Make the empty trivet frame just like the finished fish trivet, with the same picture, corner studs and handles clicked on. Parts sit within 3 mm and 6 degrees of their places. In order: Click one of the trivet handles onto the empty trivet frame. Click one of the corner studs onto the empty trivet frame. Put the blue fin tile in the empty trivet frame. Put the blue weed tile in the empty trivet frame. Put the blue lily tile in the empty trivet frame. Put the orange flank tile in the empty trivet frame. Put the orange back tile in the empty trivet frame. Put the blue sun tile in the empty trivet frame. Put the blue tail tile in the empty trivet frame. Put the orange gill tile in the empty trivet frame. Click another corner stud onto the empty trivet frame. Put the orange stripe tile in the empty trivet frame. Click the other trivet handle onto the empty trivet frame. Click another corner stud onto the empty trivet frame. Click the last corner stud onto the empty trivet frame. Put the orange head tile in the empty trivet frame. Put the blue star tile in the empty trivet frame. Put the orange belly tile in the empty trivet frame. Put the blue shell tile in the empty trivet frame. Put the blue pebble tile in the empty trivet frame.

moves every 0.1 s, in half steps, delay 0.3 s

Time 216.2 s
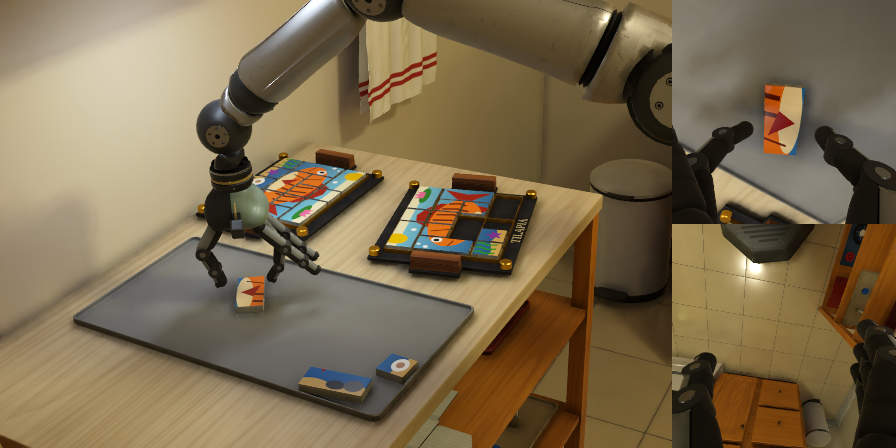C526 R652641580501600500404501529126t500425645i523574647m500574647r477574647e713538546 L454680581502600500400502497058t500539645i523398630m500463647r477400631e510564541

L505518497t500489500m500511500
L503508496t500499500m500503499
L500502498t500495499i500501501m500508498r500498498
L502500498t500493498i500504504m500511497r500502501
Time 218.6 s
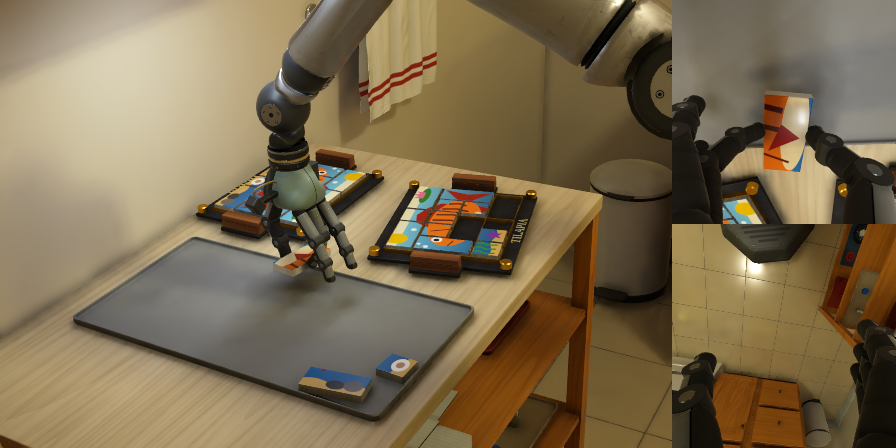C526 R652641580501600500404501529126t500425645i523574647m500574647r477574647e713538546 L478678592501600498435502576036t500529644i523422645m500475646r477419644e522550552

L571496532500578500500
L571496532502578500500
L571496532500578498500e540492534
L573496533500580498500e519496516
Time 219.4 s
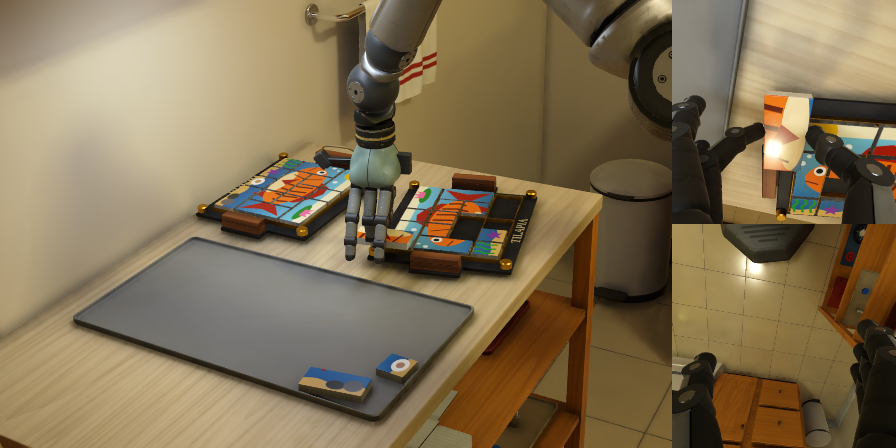C526 R652641581501600500404501529126t500425645i523574647m500574647r477574647e713538546 L509678607499600498547502588036t500529644i523422645m500475646r477420644e536544565

L571496534500578500500e503514515
L571496534500580500500e508514520
L564496529500578498500e510512520
L556498525500576498500e509514518
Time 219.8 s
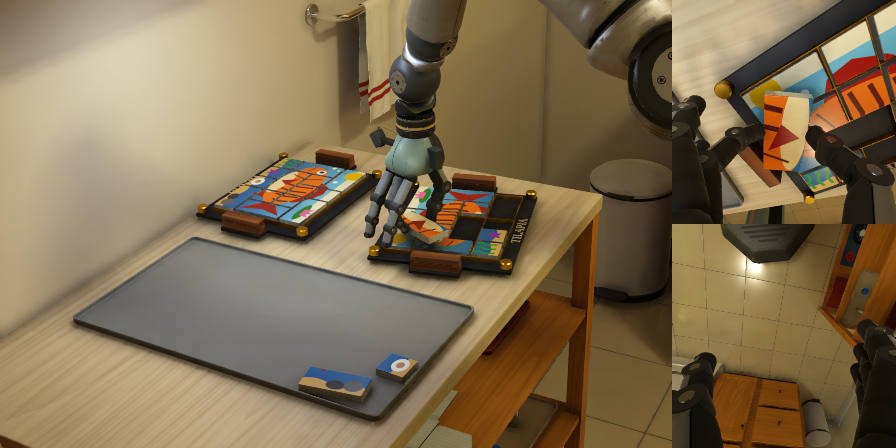C526 R652641580501600500404501529126t500425645i523574647m500574647r477574647e713538546 L525678615499600499588502547036t500529644i523422645m500475646r477420644e536545566

L545506521502564500500e512516523
L534514515502550500500
L523514509500534498500
L514510503500518498500
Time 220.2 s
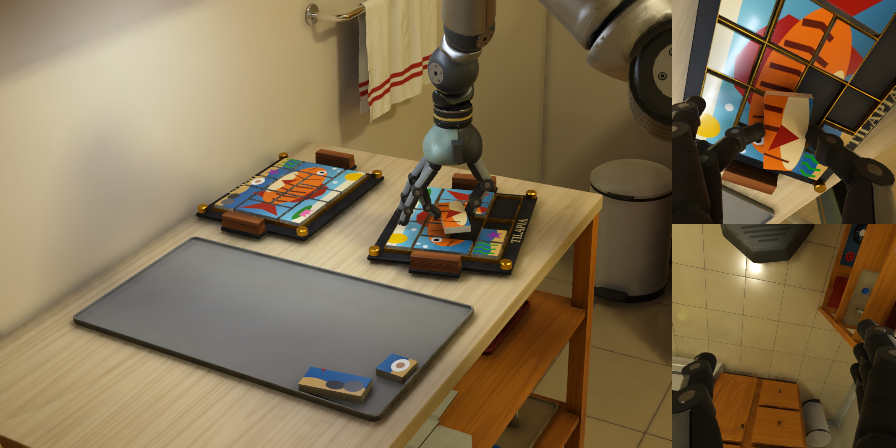C526 R652641580501600500404501529126t500425645i523574647m500574647r477574647e712538546 L537678622499600499600501497036t500529644i523422645m500475646r477420644e538547569

L506504499500506500500
hold
hold
hold
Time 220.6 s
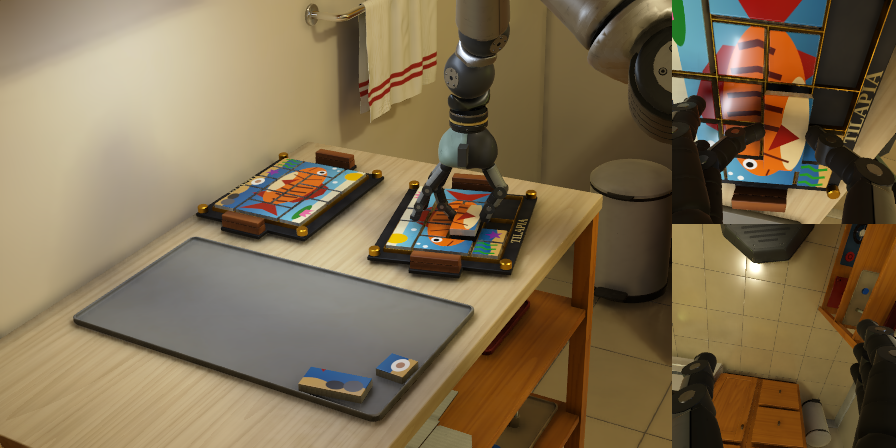C526 R652641581501600500404501529126t500425645i523574647m500574647r477574647e712538546 L542681624499600500595501470036t500529644i523422645m500475646r477420644e541549573

L500502498503500507500
L500504498506502511500e506508509
L502504498504502511500e499510506
L503502496503500507500
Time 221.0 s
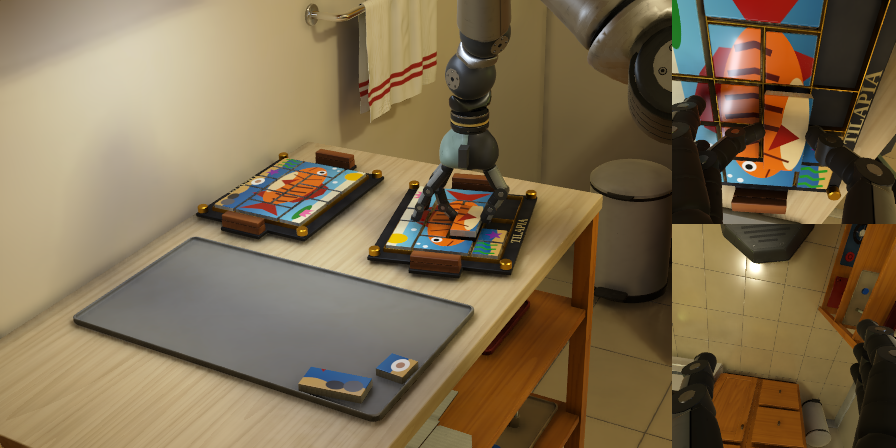C526 R652641580501600500404501529126t500425645i523574647m500574647r477574647e712538546 L542682624498600500595502469036t500529644i523422645m500475646r477420644e542549573

L501500496501500504500
hold
hold
L502500498t500494499m500509498r500501500
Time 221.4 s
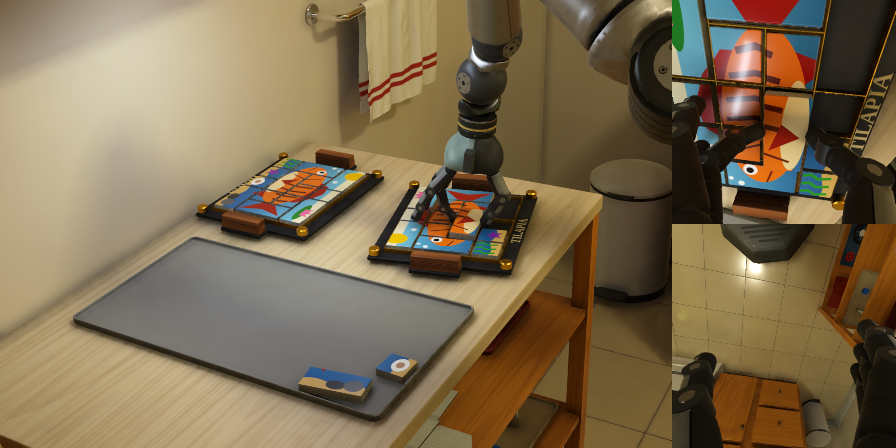C526 R652641580501600500404501529126t500425645i523574647m500574647r477574647e712538546 L542683624491600503595510469036t500529644i523422645m500475646r477420644e542550574

Lt500498500m500503500
Lt500501500m500500499r500499500
Lm500499500r500499500
Lt500502500
L501498496
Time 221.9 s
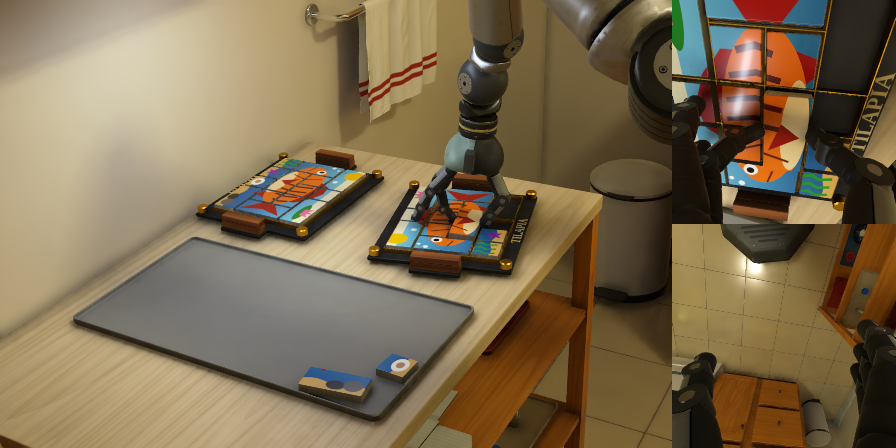C526 R652641580501600500404501529126t500425645i523574647m500574647r477574647e712538546 L542683624491600503594510469037t500529644i523422645m500474646r477421645e542550574

L501484496t500504500m500498500e493498493
L501470496t500509500i500492496m500492500r500493496e483494482
L498464487500496500500t500509500i500486492m500490500r500488493e472494474
L493470472500492500500i500486492r500484489
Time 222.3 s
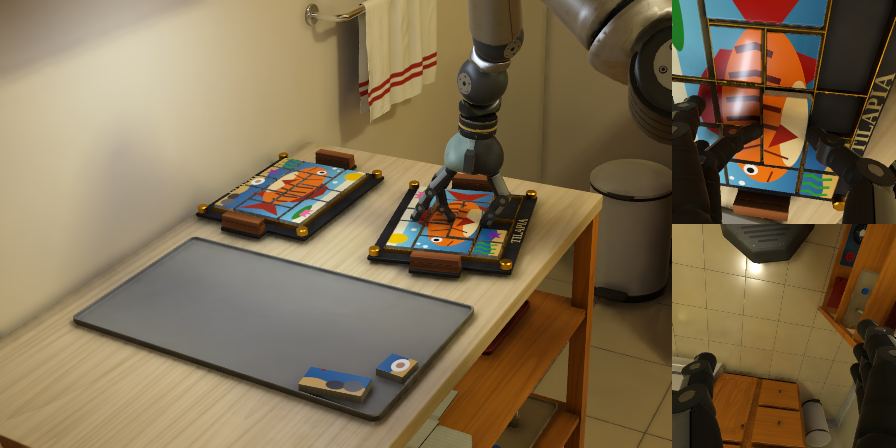C526 R652641580501600500404501529126t500425645i523574647m500574647r477574647e712538546 L542683624491600503594510469040t500530644i523422645m500473646r477419644e542550574

L483482450500482500500i500487491r500486490
L474492428500472498500i500488492m500498500r500490492
L464498403500464498500i500490493r500494495
L458498384500458498500r500496497
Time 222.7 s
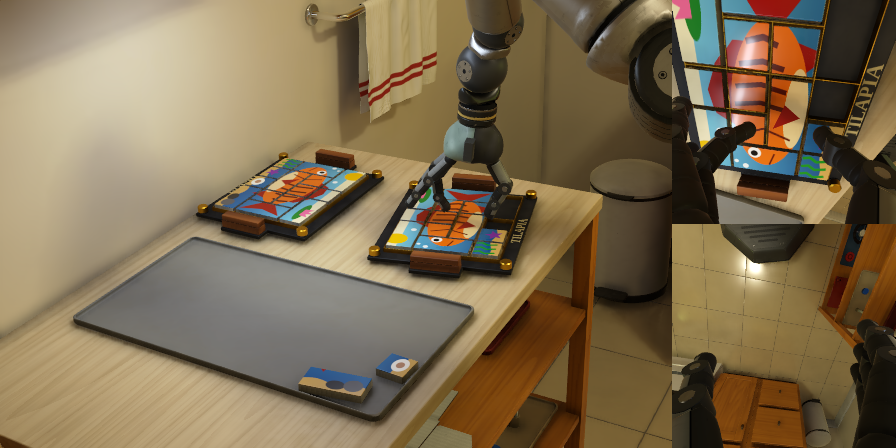C526 R652641580501600500404501529126t500425645i523574647m500574647r477574647e712538546 L541677620491600503596510473057t500538644i523409638m500464646r477407637e535547566

L457498377498456498500
L457500375498456498500i500499499e472478423
L459500378500456498500i500498498e486470426
L459498378500456498500e494470429
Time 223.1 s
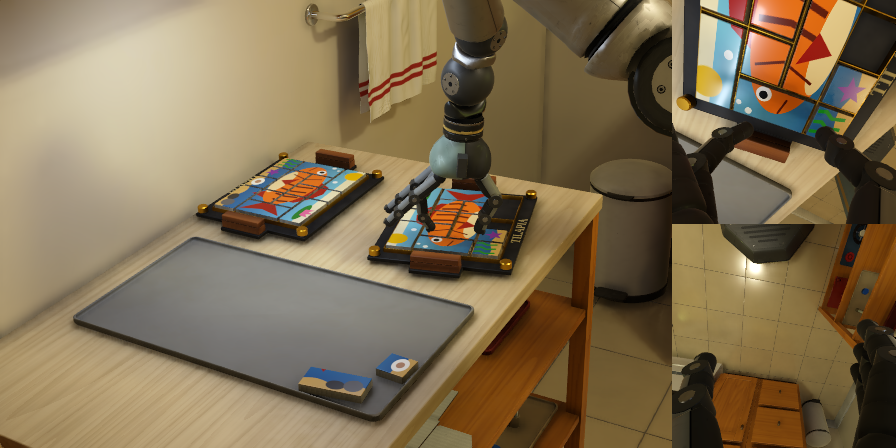C526 R651641580501600500404501529126t500425645i523574647m500574647r477574647e712538546 L532677599492600501600508501059t500539644i523399631m500463646r477398630e523545549

L457500377498456498500e499470433
L455500375499456496500i500497497e503472435
L457500377501456496500
L457500379500456498500
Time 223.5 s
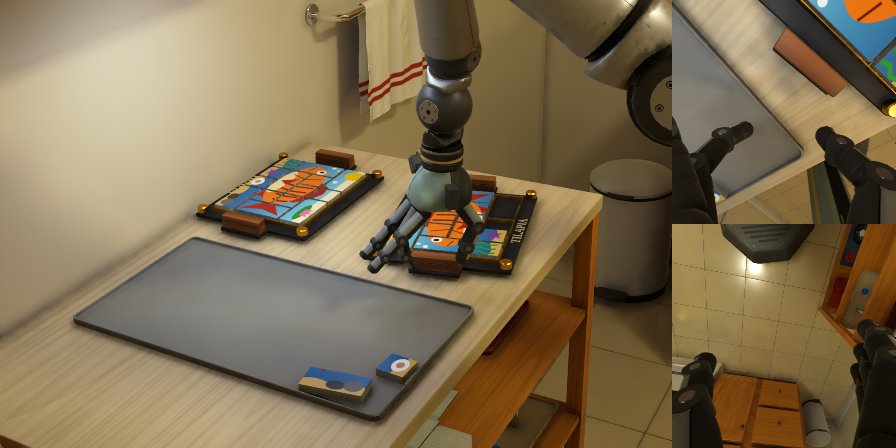C526 R652641580501600500404501529126t500425645i523574647m500574647r477574647e713539546 L523677572495600499594506534059t500539644i523400631m500463646r477397629e522538532

L461500386500456498500
L467500400500458498500e507488465
L473506419500464498500e502498482
L479514441500470500500
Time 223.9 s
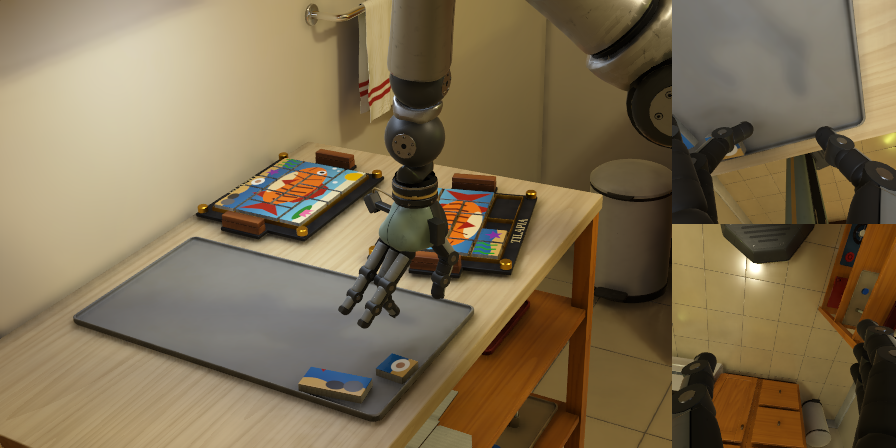C526 R652641580501600500404501529126t500425645i523574647m500574647r477574647e712538546 L513677546498600498577503563059t500539644i523399631m500463646r477397629e523533519

L487516463500482500500
L494512478500490500500
L500506488
hold
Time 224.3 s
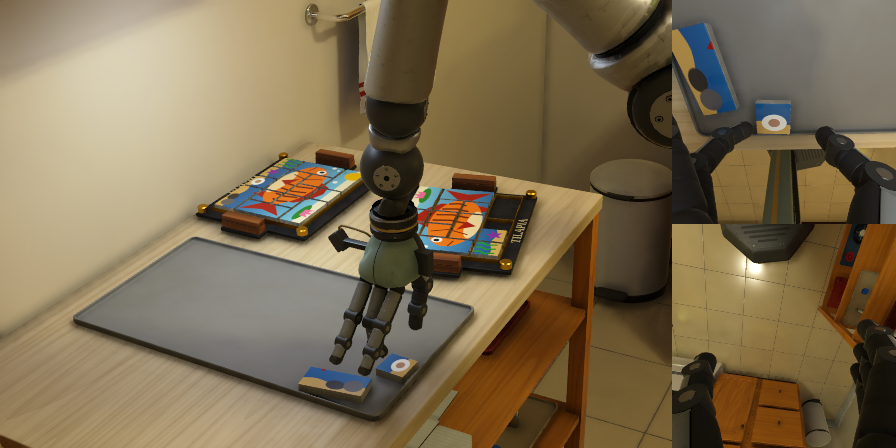C526 R652641580501600500404501529126t500425645i523574647m500574647r477574647e712539546 L507679531499600499559502581059t500539644i523399631m500463646r477397629e522533515

L502498498
hold
L500502498t500499500i500498498m500502500
L502514500t500495500m500505500
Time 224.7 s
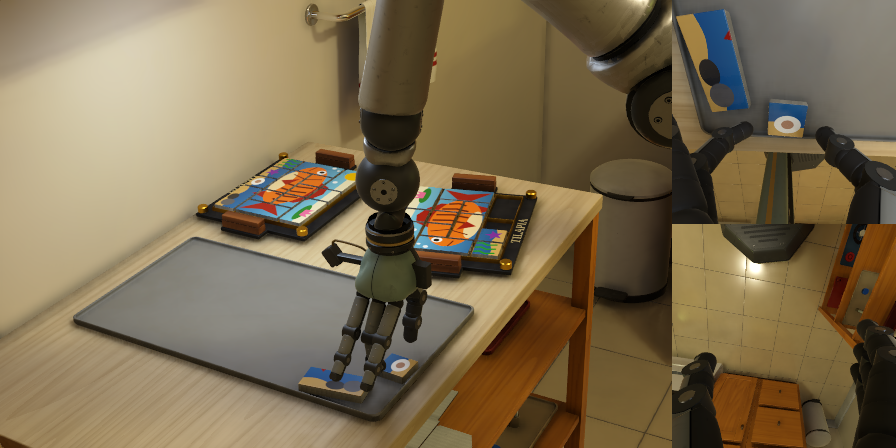C526 R652641580501600500404501529126t500425645i523574647m500574647r477574647e712539546 L506680529499600499556502583059t500539644i523399631m500463646r477397629e522534515

L504528503t500492500m500508500
L502528502t500489500m500511500
L502518500t500489500m500510500
L502508498t500498500m500503499
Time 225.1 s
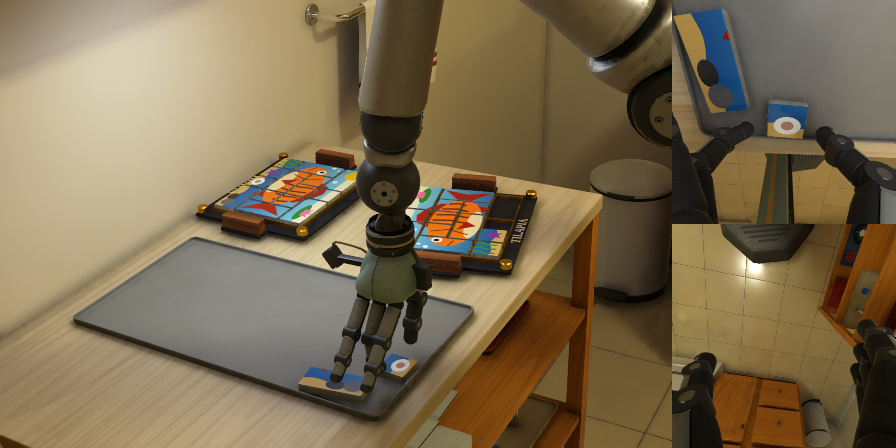C526 R652641580501600500404501529126t500425645i523574647m500574647r477574647e712538546 L507683529499600498556502583054t500537644i523400632m500466646r477397629e519537516

L502504498502500500500t500497499i500500499m500506498r500503502
Lt500495499i500503503m500512497r500506505
Li500506504r500506505
Lt500492499i500506504m500512498r500506505
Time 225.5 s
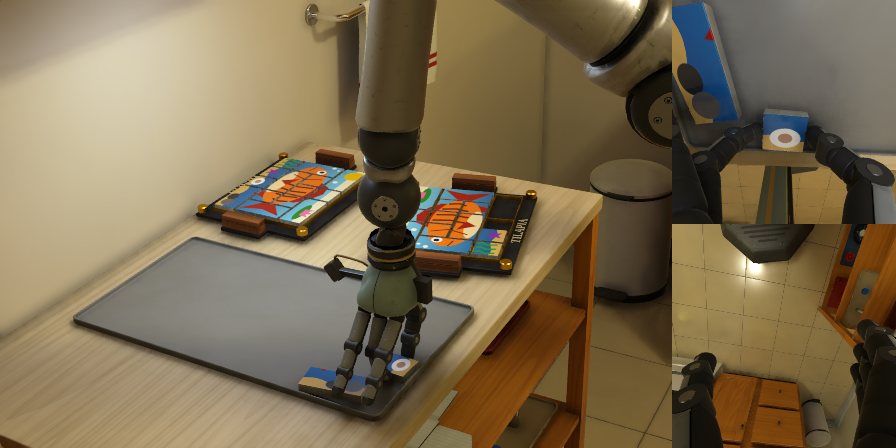C526 R652641580501600500404501529126t500425645i523574647m500574647r477574647e713538546 L507686530499600499556502583039t500530645i523400632m500473646r477398629e517540517

Li500506504m500512497r500506505
Li500507504r500507505
Li500507504r500507505
L500496498i500507504
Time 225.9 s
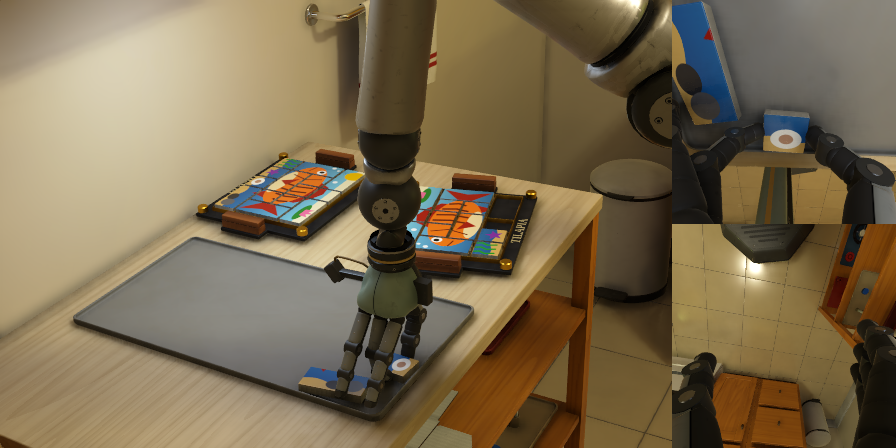C526 R652641580501600500404501529126t500425645i523574647m500574647r477574647e712538546 L507687530499600499556501583036t500529644i523407637m500475646r477405635e517540517

L502484498t500492498i500507504r500505503
L502470498
L505458505i500507504
L511456518i500506503r500502501
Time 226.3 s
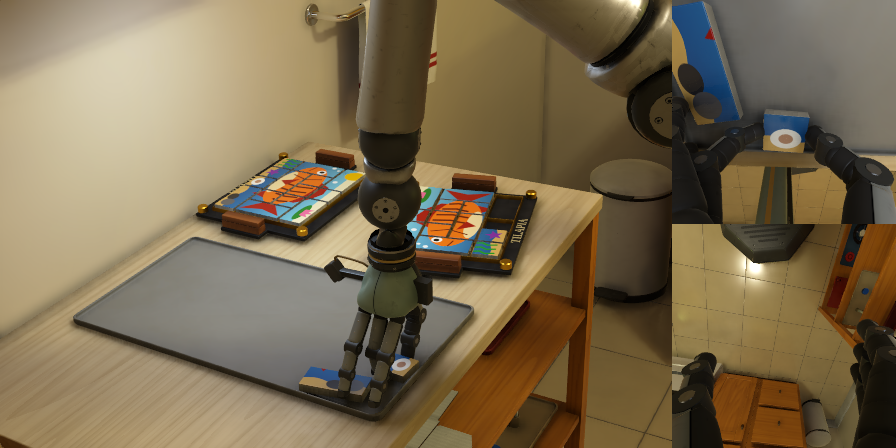C526 R652641580501600500404501529126t500425645i523574647m500574647r477574647e712539546 L507686530499600499556501583036t500529645i523412640m500475646r477411640e517539517

L517470540500496500500
L523486562500494500500r500502501
L530496583500494500500
L541498600500492500500r500502501
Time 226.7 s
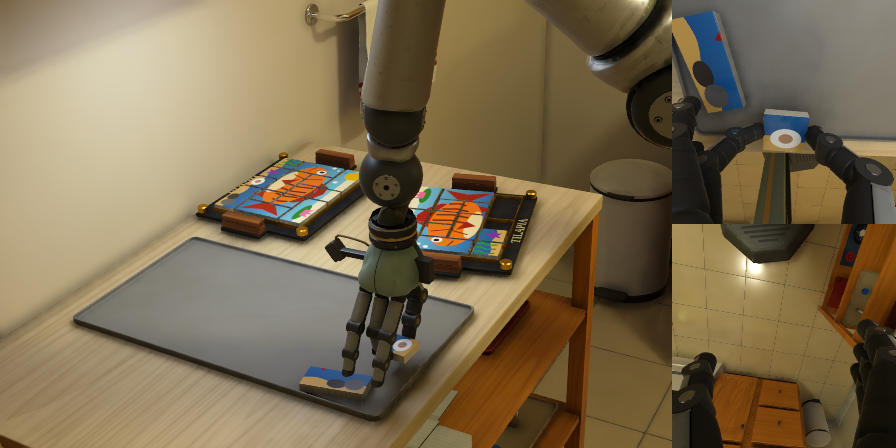C526 R652641580501600500404501529126t500425645i523574647m500574647r477574647e713538546 L508678533499600499556501583036t500529645i523421645m500475646r477415642e523532516

L554498600500492502500
L562496598500492502500
L562496598500492500500r500502501
L558496601502492500500
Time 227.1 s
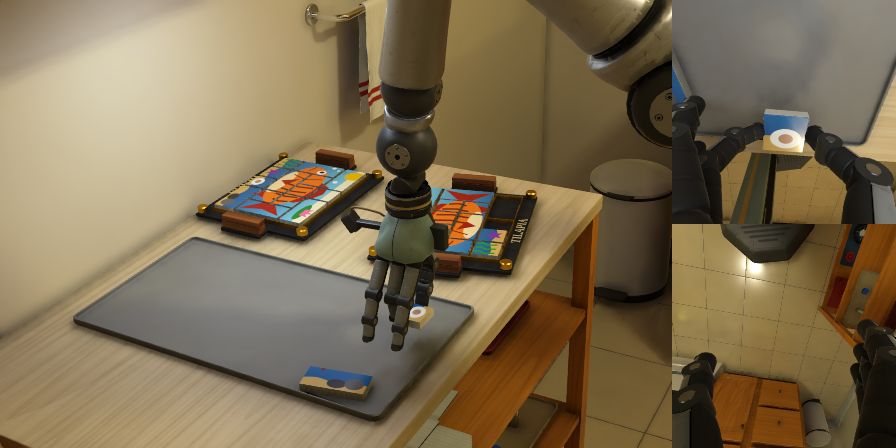C526 R651641581501600500404501529126t500425645i523574647m500574647r477574647e712538546 L516678553499600499551501586036t500529645i523422645m500475646r477417643e522535524

L555496603502492500500
L553496602502492500500
L553496604502492500500
L555496605502492500500
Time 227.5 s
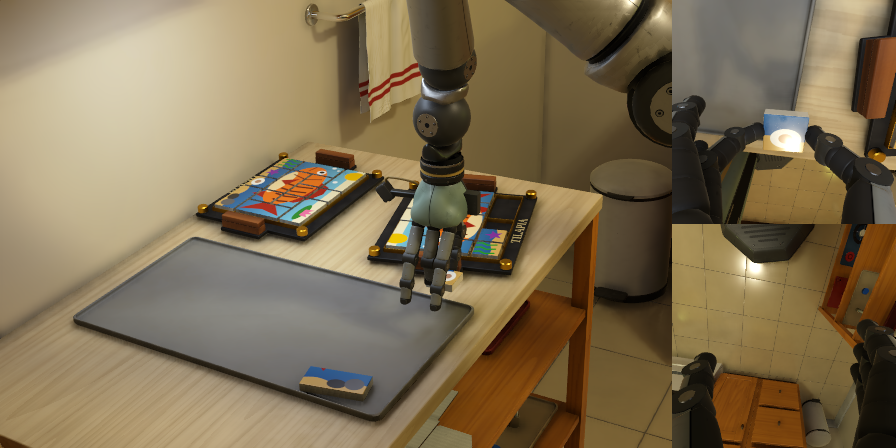C526 R652641580501600500404501529126t500425645i523574647m500574647r477574647e713538546 L528677572499600499546502589036t500529645i523422645m500475646r477418644e519541533

L555496603500492500500e513548580
L553494604502492500500e534530586
L552494596502492500500e549514583
L548496585502492498500
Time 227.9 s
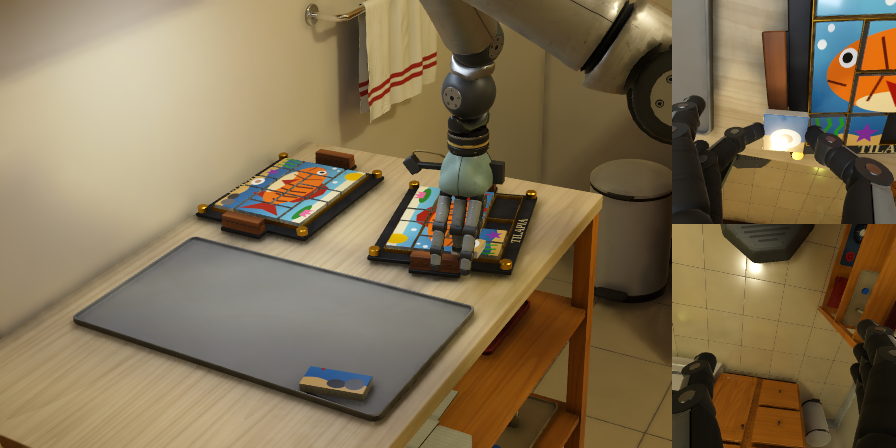C526 R652641580501600500404501529126t500425645i523574647m500574647r477574647e712538546 L541678598499600499540502592036t500529645i523422645m500475646r477419644e519555551

L538504567502492498500
L527514548
L517516528502498500500
L511512514
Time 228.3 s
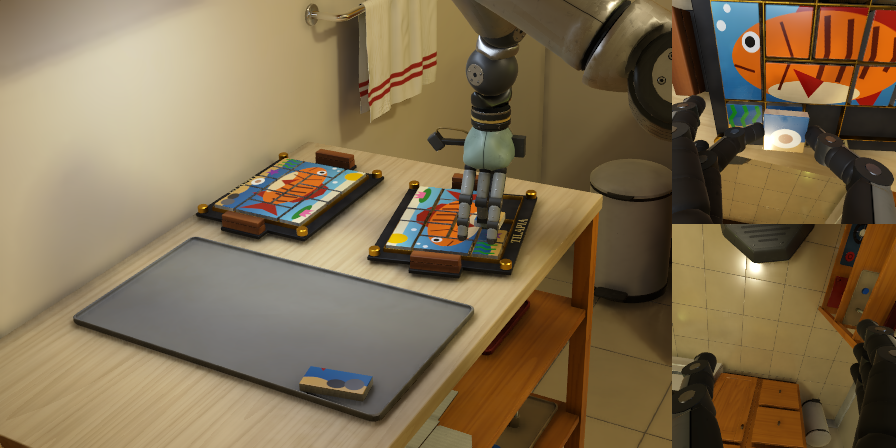C526 R652641581501600500404501529126t500425645i523574647m500574647r477574647e712538546 L552678619499600499533502594036t500529645i523422645m500475646r477419644e529557567

L505504505
hold
hold
L501498496500498500500
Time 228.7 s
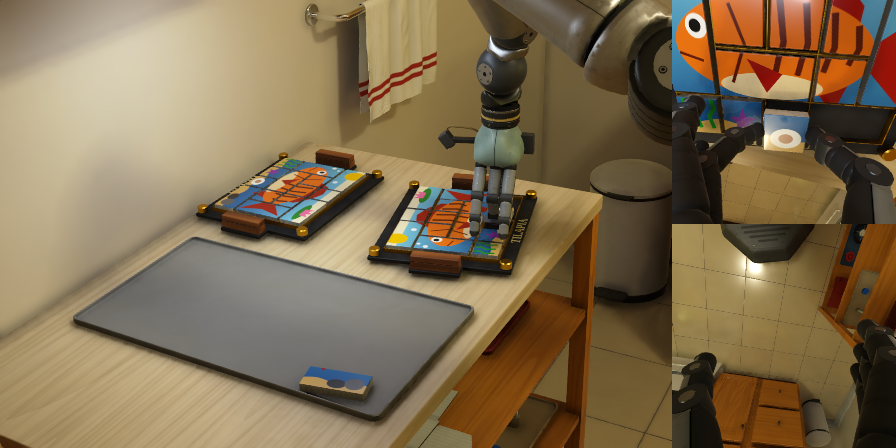C526 R652641580501600500404501529126t500425645i523574647m500574647r477574647e712538546 L555681624499600499532501595036t500529645i523422645m500475646r477419644e533558571

hold
hold
L500502500494500501500
L500508500487500504500
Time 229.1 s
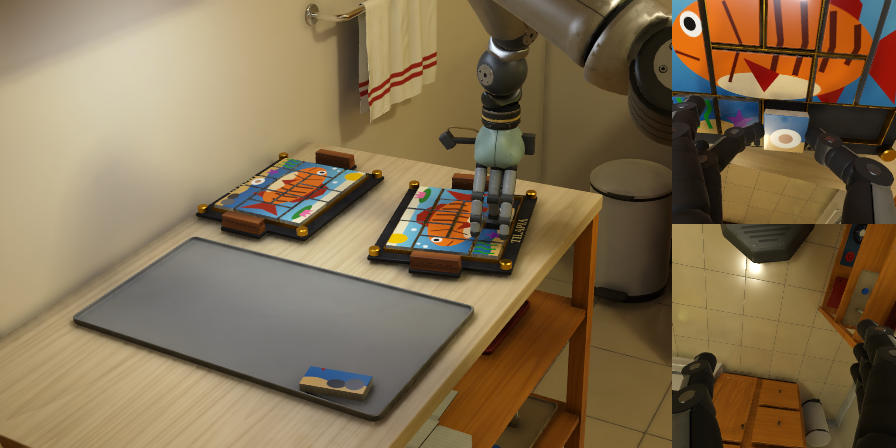C526 R652641580501600500404501529126t500425645i523574647m500574647r477574647e712538546 L555681625499600499531501595036t500529645i523422645m500475646r477419644e533558572

L500508500489500504500
L502504498493498503500
L500500498
hold
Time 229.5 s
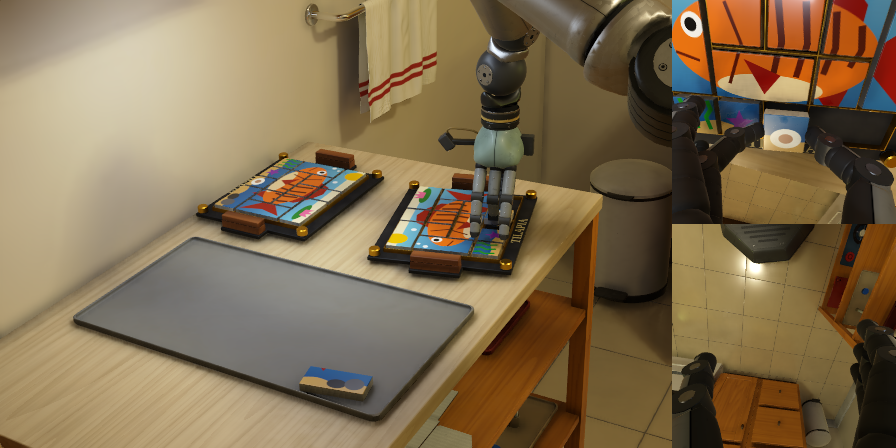C526 R652641580501600500404501529126t500425645i523574647m500574647r477574647e712538546 L555682625498600494531506595036t500529645i523422645m500475646r477419644e536559575

hold
hold
hold
L503500496t500494498m500509498r500501500
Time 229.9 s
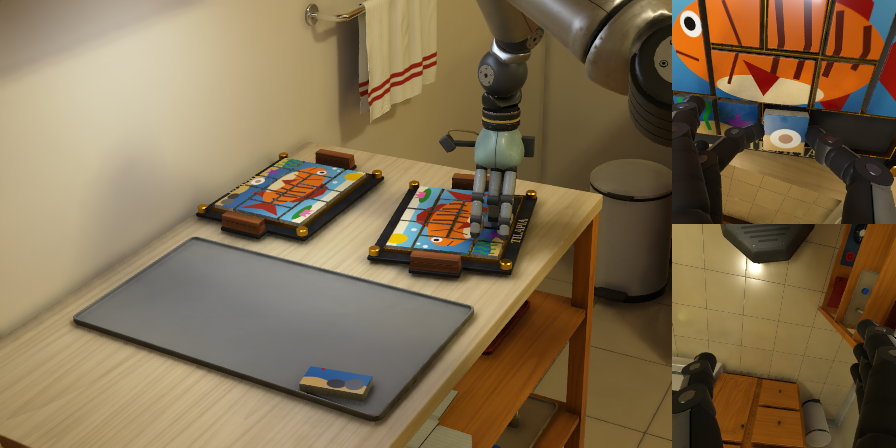C526 R652641580501600500404501529126t500425645i523574647m500574647r477574647e712538546 L554683625497600491530509595036t500529645i523422645m500475646r477419644e538559577

L501500496500502500500t500498500m500503500
L501500496t500501500m500499500r500499500
L501498496500500500500r500499500
Lt500501500m500499500
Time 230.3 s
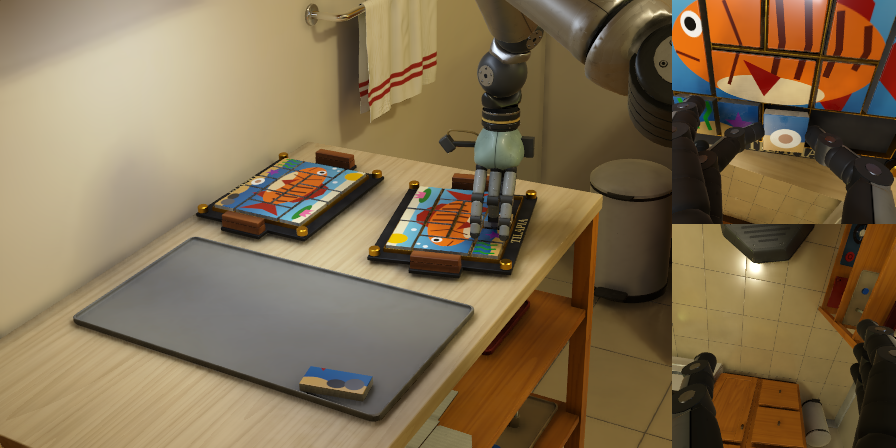C526 R652641580501600500404501529126t500425645i523574647m500574647r477574647e712538546 L555684625497600491530509595036t500529645i523422645m500475646r477419644e538560577

L501496496m500498500
L501484496t500503500m500496500
L501470496t500507500i500492496m500490500r500493496
L496464489500496500500t500510500i500486492m500488500r500489493
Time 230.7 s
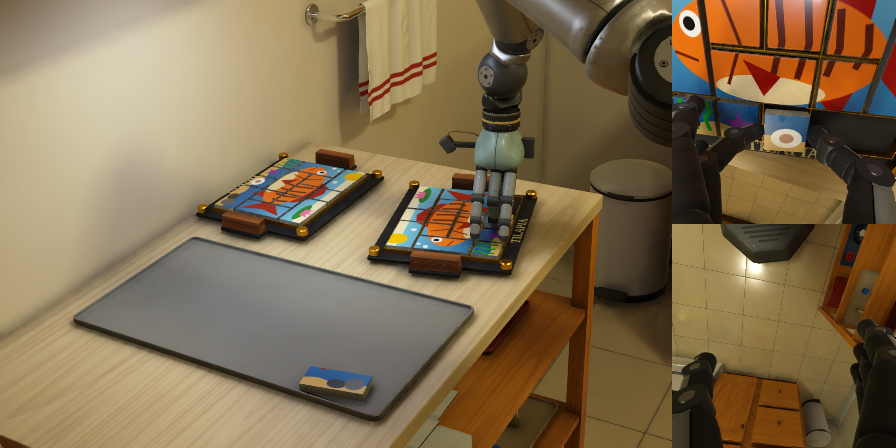C526 R652641580501600500404501529126t500425645i523574647m500574647r477574647e712538546 L555684625497600491531510595039t500531645i523422645m500474646r477419644e538560577

L488470477500492500500t500512500i500483490m500488500r500488492
L474482458502484500500t500512500i500487491m500488500r500489492
L461492439502476500500t500512500i500489492m500489500r500489491
L448496421502468500500t500512500i500492494m500488500r500491493
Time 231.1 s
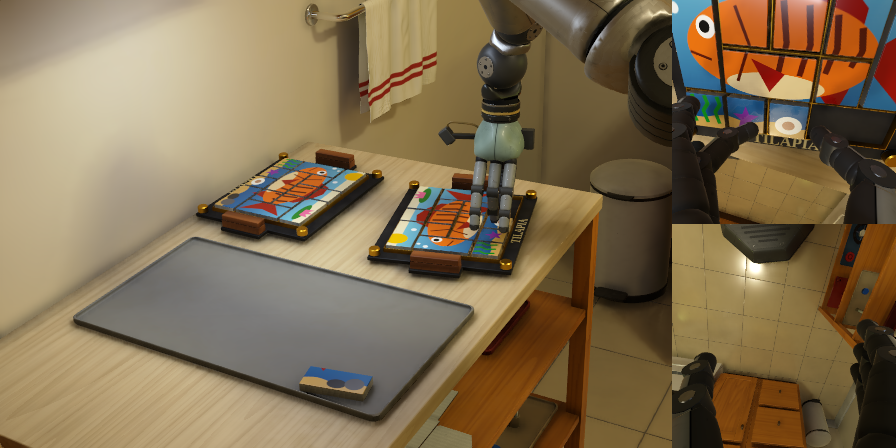C526 R652641580501600500404501529126t500425645i523574647m500574647r477574647e712538546 L554678623498600491529510595056t500537645i523413640m500464646r477411640e535556573

L441498407502464500500t500513500m500488500e435500418
L440500403502462500500t500513500i500498498m500488500e462472423
L440498401502460500500i500499499m500491500e477462422
L439496398502460500500e480464417
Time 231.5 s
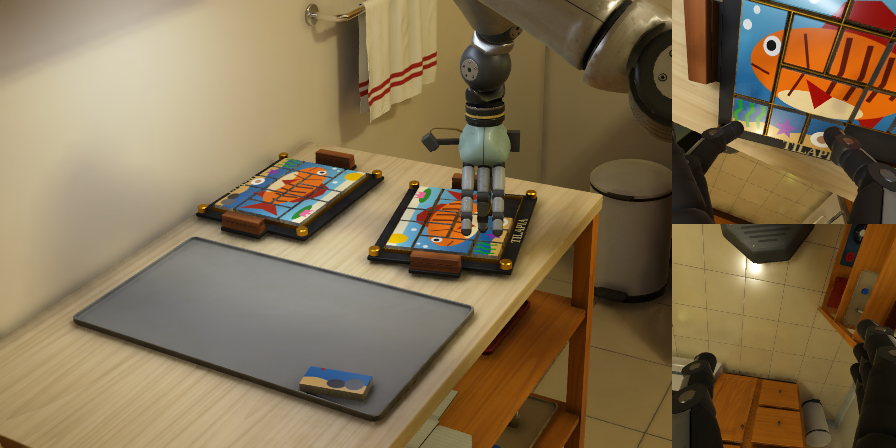C526 R652641580501600500404501529126t500425645i523574647m500574647r477574647e712538546 L546677612499600492512508599079t500549645i523400631m500452646r477400631e524557562

L435498395500460502500i500497497e487464422
L433500395500460502500e496462428
L435502395500460500500e501464431
L437500396502460500500e506466436
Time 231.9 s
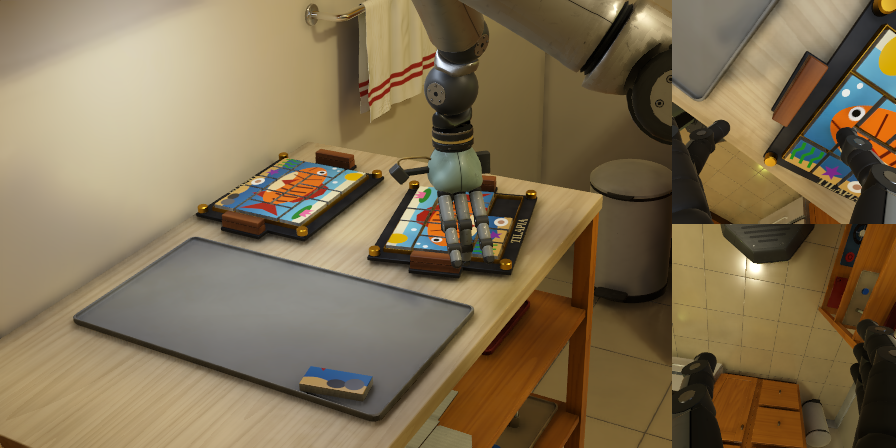C526 R652641580501600500404501529126t500425645i523574647m500574647r477574647e713539546 L532677591502600494483506598103t500561645i523399631m500440646r477398629e517550543

L435498393502460502500
L437498396500460502500
L435500395500460500500
L435500397502460502500
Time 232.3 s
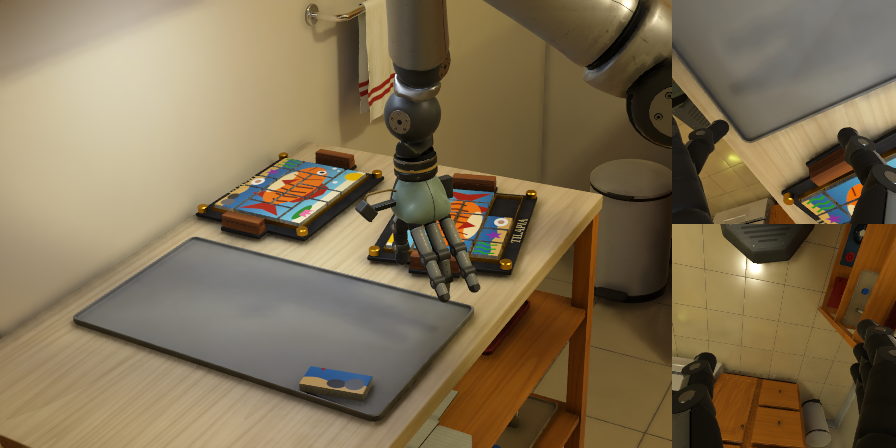C526 R652641580501600500404501529126t500425645i523574647m500574647r477574647e713538546 L515677566503600496451504587104t500562645i523399631m500440646r477398629e518540523

L439500398502460502500
L442500403500460502500
L448498414500460502500
L457504428500464502500
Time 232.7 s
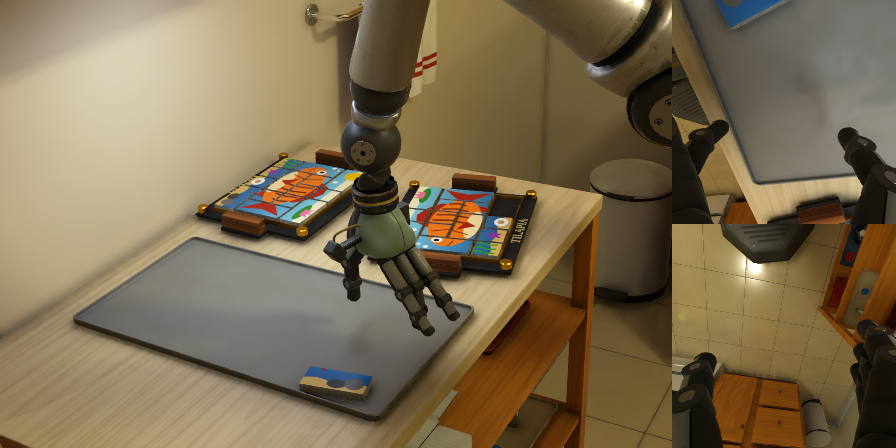C526 R652641580501600500404501529126t500425645i523574647m500574647r477574647e713538546 L501677544502600498427503568104t500562645i523399631m500440646r477398629e519537511

L468510447502472502500
L480514466500482502500
L490512480500490500500
L496506491
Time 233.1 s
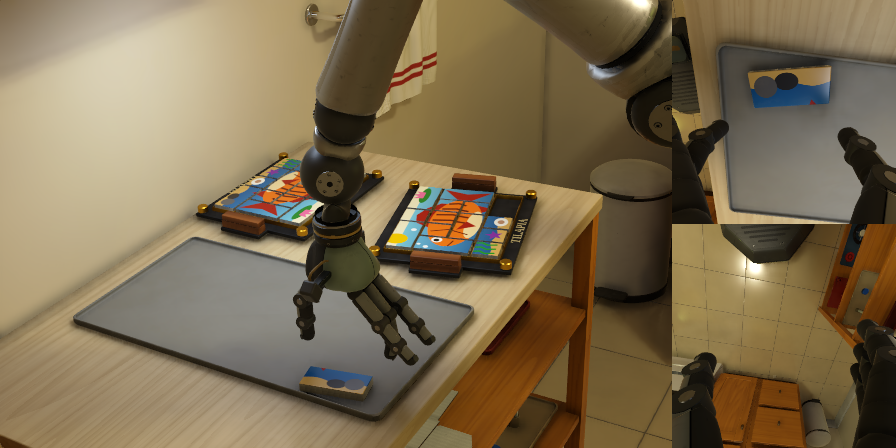C526 R652641580501600500404501529126t500425645i523574647m500574647r477574647e713538546 L490678526502600499411502545104t500562645i523399631m500440646r477398629e519538504

hold
hold
L501516496500498502500t500498500i500498498m500501500
L499532496500496502500t500497500
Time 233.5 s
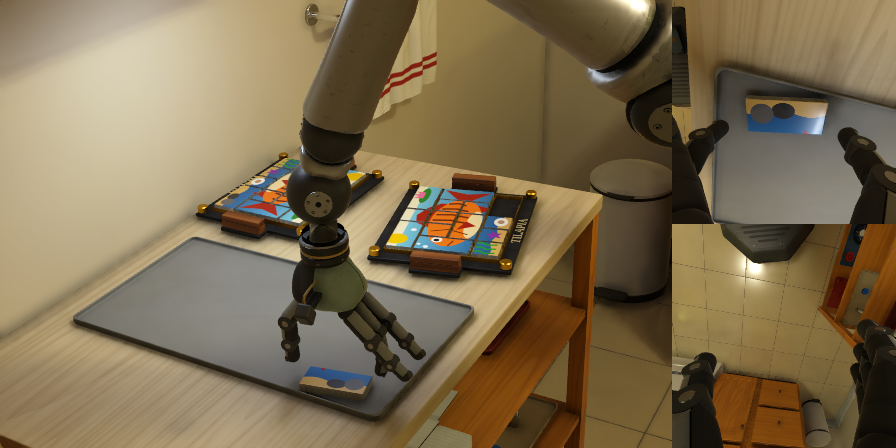C526 R652641580501600500404501529126t500425645i523574647m500574647r477574647e713538546 L487680523501600500408501539104t500562645i523399631m500440646r477398629e518540503

L498530498500496500500t500495500i500499499m500507501r500501501
L498520498t500499500i500498498m500502500r500500499
L502510498t500501500m500501500r500500499
L502502498t500497501i500498498m500506501r500501501
